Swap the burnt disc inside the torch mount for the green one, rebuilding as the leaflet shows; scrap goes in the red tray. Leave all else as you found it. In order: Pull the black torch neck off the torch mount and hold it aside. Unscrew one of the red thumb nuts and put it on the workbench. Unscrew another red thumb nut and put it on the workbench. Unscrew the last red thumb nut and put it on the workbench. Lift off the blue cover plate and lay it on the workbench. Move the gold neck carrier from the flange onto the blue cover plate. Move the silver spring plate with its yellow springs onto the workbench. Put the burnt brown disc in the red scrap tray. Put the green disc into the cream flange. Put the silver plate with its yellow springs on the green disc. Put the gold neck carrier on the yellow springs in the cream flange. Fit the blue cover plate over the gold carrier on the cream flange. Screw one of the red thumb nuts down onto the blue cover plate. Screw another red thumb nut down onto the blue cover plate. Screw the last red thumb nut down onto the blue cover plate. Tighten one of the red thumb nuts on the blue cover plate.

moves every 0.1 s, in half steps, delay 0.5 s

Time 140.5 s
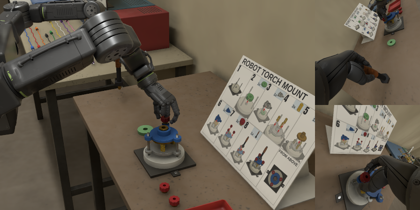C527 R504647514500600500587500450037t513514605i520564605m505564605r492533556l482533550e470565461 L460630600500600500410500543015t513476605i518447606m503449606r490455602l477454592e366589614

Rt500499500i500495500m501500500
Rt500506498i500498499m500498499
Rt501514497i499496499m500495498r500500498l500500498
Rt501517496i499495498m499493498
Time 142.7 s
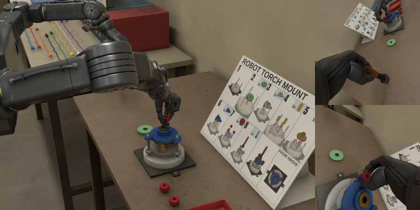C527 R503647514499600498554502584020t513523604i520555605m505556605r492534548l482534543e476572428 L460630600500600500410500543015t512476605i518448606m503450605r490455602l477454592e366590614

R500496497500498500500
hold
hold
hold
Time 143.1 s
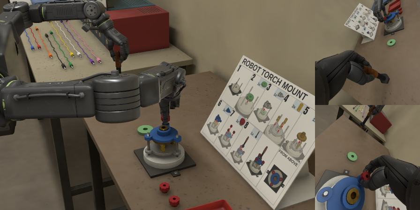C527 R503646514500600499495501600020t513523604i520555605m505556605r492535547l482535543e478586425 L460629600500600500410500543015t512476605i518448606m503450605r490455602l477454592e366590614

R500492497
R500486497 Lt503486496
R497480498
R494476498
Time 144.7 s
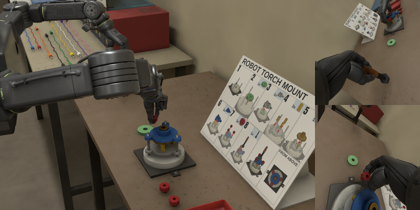C527 R492650518500600498528502596020t513522604i520555605m504555605r491536547l482535543e477574429 L460630600500600500410500543015t513476605i518447606m503450605r490455602l477454592e366589614

R483532503
R487534501500504500500
R493530500
R496522499
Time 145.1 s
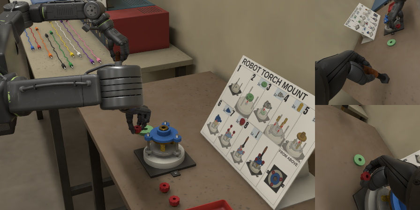C527 R479661522500600499563501578020t513522604i520555605m504555605r491536547l482535543e479586436 L460629600500600500410500543015t513476605i518447606m503450605r490455602l477454592e366589614

R498516499e500504507
R498512496e499504504
R500510497
R498508496
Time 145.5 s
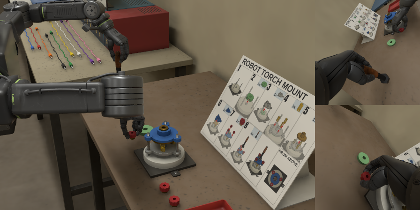C527 R475667524500600500571500571020t513522604i520555605m504555605r491536547l482535543e479592440 L460629600500600500410500543015t513476605i518447606m503450605r490455602l477454592e366589614

R500506497
hold
hold
hold
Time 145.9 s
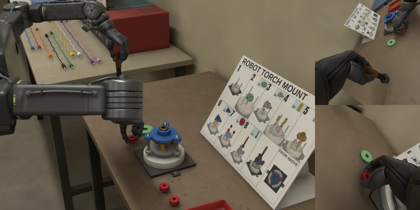C527 R475671524500600500571500571020t513522604i520555605m504555605r491536547l482535543e479595441 L460629600500600500410500543015t513476605i518447606m503450605r490455602l477454592e366589614

R497500498t499511497i499494498m501495498
Rt500503500i500499500m500499500
Rt500499500i500501500m500501500
Rt501499500i500502500
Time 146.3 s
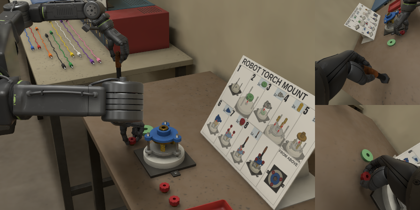C527 R475673524500600500571500571020t513522604i520555605m504555605r491536547l482535543e479596441 L460630600500600500410500543015t513476605i518447606m503450605r490455602l477454592e366589614

R500498497t501498500i500502500m500502500
R500496497t500498500i500502500m500502500
Rt500494500i500507500m500507500r500500501l500500501
R498492499t500489500i500512500m500512500r501497503l500498504
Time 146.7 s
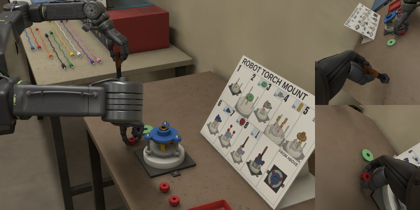C527 R475673524500600500571500571021t512522605i520555605m505556605r491536547l482535543e479596441 L460629600500600500410500543015t513476605i518447606m503450605r490455602l477454592e366589614

R498478499t500488500i500513500m500512500r500498505l500499503
R501458496r500499503l501498504
R508436489500498500500r500500502l501499503
R519420481m501502500r500500502e501438468
R535406469500494500500e496422455
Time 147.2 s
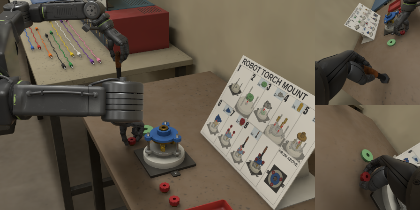C527 R475672524500600500571500571029t513518605i520559605m505560605r491536547l482535543e479596441 L460630600500600500410500543015t513476605i518447606m503450605r490455602l477454592e366589614

R549400457500492500500r500500502l500500502
R562400446500490500500r500500502l500500501 Lt501486496
R571408441500490500500
R581432433500488500500
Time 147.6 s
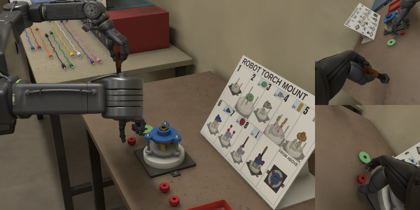C527 R475666523500600500571500571053t513506605i520572605m505572605r492534552l482533548e479592440 L460630600500600500410500543015t513476605i518447606m503450605r490455602l477454592e366589614

R587462430500488500500e481476429
R575500436500488500500r500500501e486496448
R556528451500492500500
R530546473
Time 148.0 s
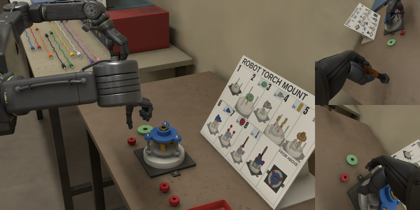C527 R484650517500600500568500574054t513506605i520572605m506573605r492533554l482533550e478578429 L460630600500600500410500543015t513476605i518447606m503450605r490455602l477454592e366590614

R512546487
R501532496
hold
R497504498
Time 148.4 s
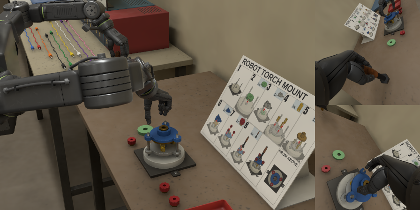C527 R498641505500600500562500579054t513506605i520572605m506573605r492533555l482533550e474573416 L460629599500600500410500543015t512476605i518448606m503450605r490455602l477454592e366589614

hold
hold
Rt500502500i500497500m500497500
Rt500504500i500495500m500495500
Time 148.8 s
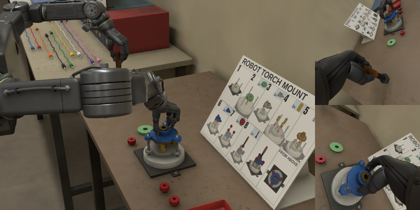C527 R502649502500600500561500580054t513506605i520572605m506573605r492533556l482533550e474577414 L460630600500600500410500543015t512476605i518448606m503450605r490455602l477454592e366589614

Rt500504500i500495500m500495500
Rt500504500i500495500m500495500
Rt500504500i500495500m500495500
Rt500504500i500495500m500495500
Rt500504500i500495500m500495500
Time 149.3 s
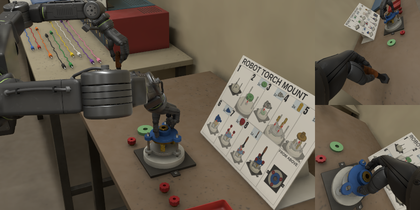C527 R502650502500600500561500580052t513507605i520571605m506571605r492533556l482533550e475578414 L460629600500600500410500543015t512476605i518448606m503450605r490455602l477454592e366589614

Rt500501500i500495500m500495500
Rt500503500i500498500m500498500
Rt500513498i499495499m500495498r500501498l500500499
Rt501522496i499491498m499492497r500500497l501500498
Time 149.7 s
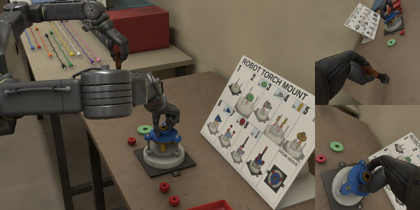C527 R502650502500600500561500580040t513511605i520564605m506565605r492533556l482533550e475578414 L460629600500600500410500543015t512476605i518448606m503450605r490455602l477454592e366589614

Rt502524494i499490497m499490496
R500496497t502524494i499488497m499488497r500500498l501500498
R500488497i499487497r500500498l500500498
R500478497t500516497i499491499m500491498r500500498l500500498 Lt503486496
R498468499t500518496i499490498r500500498l500500498
R498464499r500500498
